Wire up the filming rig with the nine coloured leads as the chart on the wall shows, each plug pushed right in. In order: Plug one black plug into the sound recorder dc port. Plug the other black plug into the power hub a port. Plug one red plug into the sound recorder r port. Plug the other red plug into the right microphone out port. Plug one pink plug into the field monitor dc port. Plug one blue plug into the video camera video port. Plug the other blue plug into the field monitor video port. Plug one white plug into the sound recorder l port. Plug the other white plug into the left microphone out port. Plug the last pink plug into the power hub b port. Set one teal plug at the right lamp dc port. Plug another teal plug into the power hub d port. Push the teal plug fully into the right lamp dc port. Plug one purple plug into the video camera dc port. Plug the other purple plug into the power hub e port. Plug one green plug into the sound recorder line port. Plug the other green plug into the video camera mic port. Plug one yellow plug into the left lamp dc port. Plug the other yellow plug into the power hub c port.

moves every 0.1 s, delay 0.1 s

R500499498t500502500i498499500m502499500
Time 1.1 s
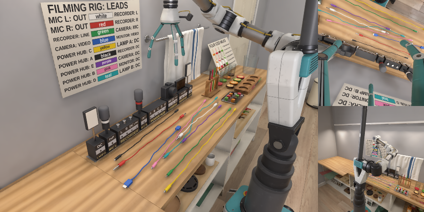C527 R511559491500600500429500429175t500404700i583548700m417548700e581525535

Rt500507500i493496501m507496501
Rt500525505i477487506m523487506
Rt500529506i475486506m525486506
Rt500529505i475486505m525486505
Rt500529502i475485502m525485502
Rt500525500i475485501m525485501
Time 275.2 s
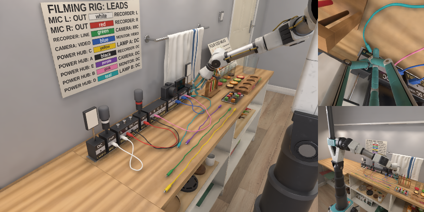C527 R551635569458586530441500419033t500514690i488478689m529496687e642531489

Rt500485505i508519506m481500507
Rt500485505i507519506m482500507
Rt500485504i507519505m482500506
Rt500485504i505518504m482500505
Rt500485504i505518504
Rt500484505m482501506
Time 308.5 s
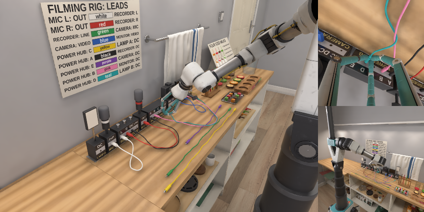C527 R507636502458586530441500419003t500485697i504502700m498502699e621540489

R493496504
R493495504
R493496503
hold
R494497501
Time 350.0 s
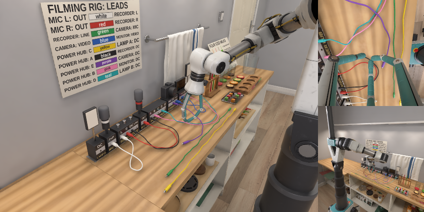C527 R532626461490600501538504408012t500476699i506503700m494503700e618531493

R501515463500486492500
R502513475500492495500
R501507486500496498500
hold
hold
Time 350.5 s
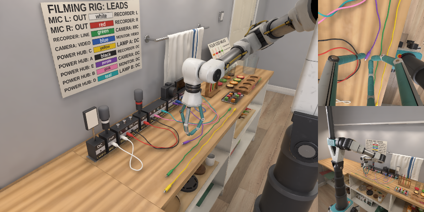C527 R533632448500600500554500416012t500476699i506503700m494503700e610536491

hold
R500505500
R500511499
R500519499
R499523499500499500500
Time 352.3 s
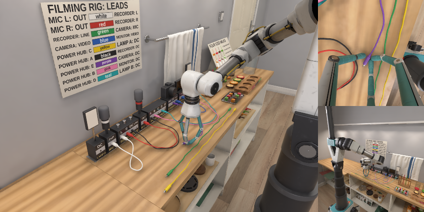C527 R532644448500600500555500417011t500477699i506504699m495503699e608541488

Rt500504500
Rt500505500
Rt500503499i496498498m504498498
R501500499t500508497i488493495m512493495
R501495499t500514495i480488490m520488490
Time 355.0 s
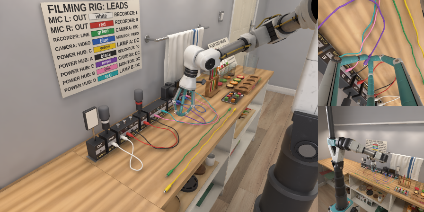C527 R524625481482598504481500402004t500483698i504501699m497501699e624530493

R488511548504532509500
R489517539504522506500
R490521531503515504500
R489520523502508502500e487509497
R488517517501504501500
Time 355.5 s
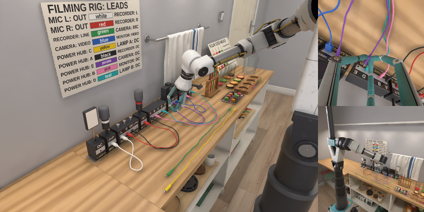C527 R518633503476596517442500418004t500483698i504501699m497501699e622535491

R488512511
R491509506
R495504503
hold
hold
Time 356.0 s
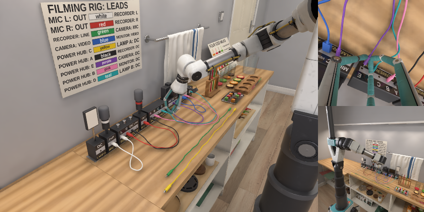C527 R514638507476596517441500419004t500483698i504501699m497501699e618537490

hold
R499499499501500501500
R497499500
R496499501
R495499502
R496498502
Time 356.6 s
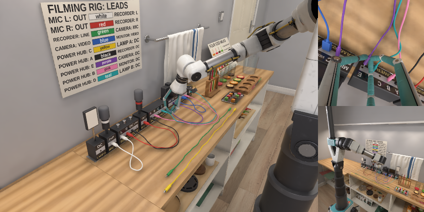C527 R513638507475595518441500419004t500483698i504501699m497501699e617538490

R497498502
R498498501
hold
R499499499i479492491m521492491
hold
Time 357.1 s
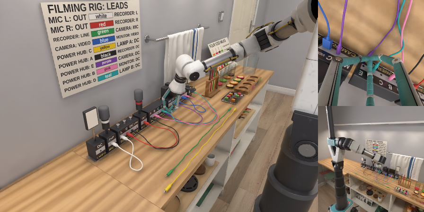C527 R512638508475595518441500419000t500490696i504498698m497498698e616538490

Rt500497503i498503501m501503501
hold
Rt500499503
Rt500503501
Rt500505500
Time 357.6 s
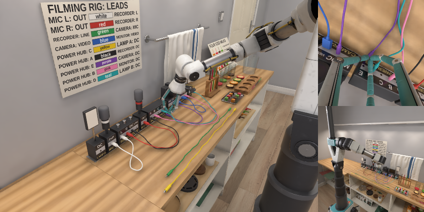C527 R512638508475595518441500419003t500488700i505501700m495501700e616538490

R501498498t500506500
R502498498t500506500
R504498496t500506499
R506499495t500506498i492496497m508496497
R506499496t500511495i484491493m516491493
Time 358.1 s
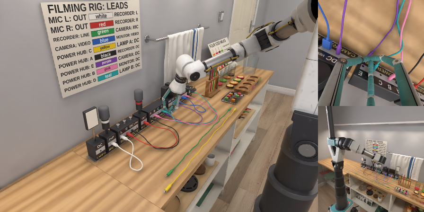C527 R513638507475595518441500419000t500494700i505503700m495503700e617538490

R504499497t500517493i477487489m523487489
Rt500517492i477487488m524487488
Rt500516493
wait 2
Rt500496499i502501499m499501499
hold
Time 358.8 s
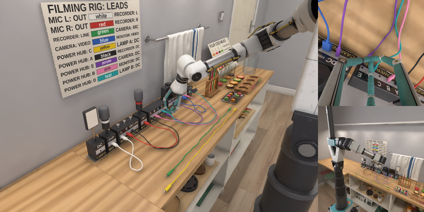C527 R513638507475595518441500419000t500494699i504502700m496502700e618538490

Rt500495500i501501500m499501500
Rt500493501
Rt500493501
Rt500493501
Rt500493501
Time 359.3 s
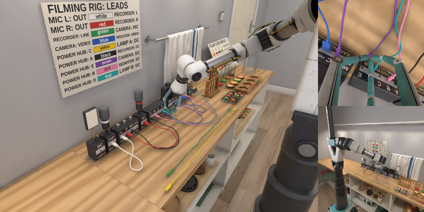C527 R513638507475595518441500419007t500484699i506503700m494503700e618538490

Rt500493501
Rt500494500
Rt500496500
hold
hold
R504497496
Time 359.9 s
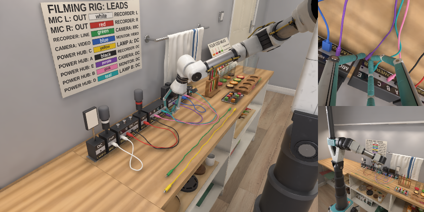C527 R513638507475595518441500419013t500476700i506503700m494503700e618538490

R507496494
R511493491499500499500
R513491490498500496500
R513488489493501489500
R511487489488502483500
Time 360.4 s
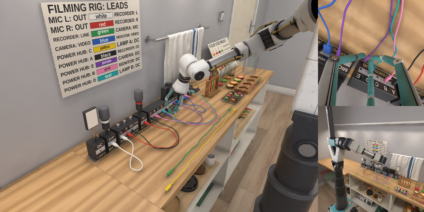C527 R518636504478596517441501419013t500476700i506503700m494503700e620535491

R507488490486503482500
R505490492488503484500
R503493494493501490500
hold
R501497498499500499500
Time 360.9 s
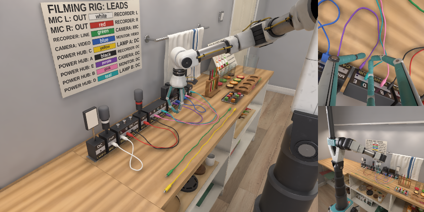C527 R522632500500600501439500421013t500476700i506503700m494503700e610533492

R501498499
hold
hold
hold
Rt500503502
hold
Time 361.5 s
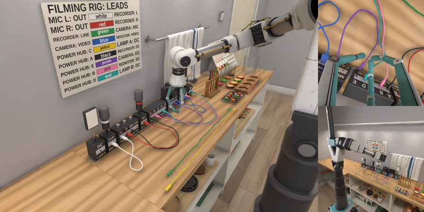C527 R522632500500600500439500421012t500476700i506503700m494503700e610533492

Rt500505501
Rt500507499
Rt500508499
Rt500508499
Rt500507499
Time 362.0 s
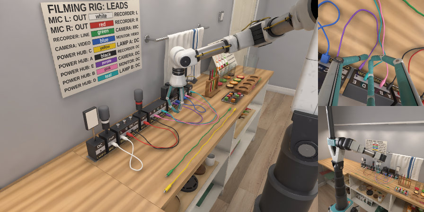C527 R522632500500600500439500421005t500487700i506503700m494503700e610533492

Rt500507499
hold
hold
hold
R500505499
R500511499
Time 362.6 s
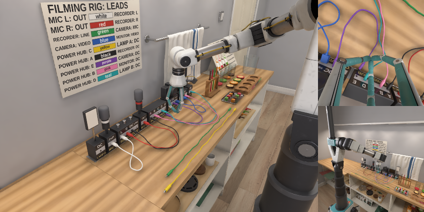C527 R522632500500600500439500421001t500493700i506504700m494503700e610533492

R500519499
R499523498
R500523498
R501519499e495506497
R502511499501498500500
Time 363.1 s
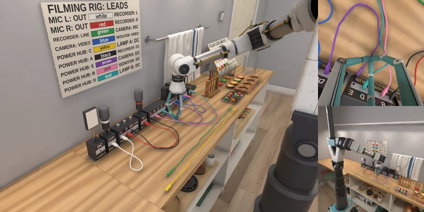C527 R522642500500600500439500421001t500493700i506504700m494503700e608537490

R506505498500496500500
R514502496500490500500
R523501494500484500500
R529501493500479500500
R532501493500478499500
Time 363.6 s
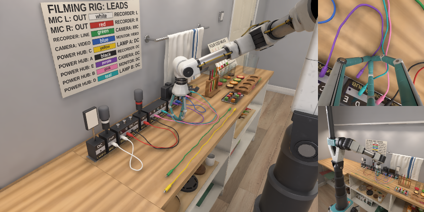C527 R528643499500600500454500411001t500493700i505504700m493503700e613536491

R532501493500478499500
R530500493500479499500
R524496494500484500500
R516490496499489499500
R507480498
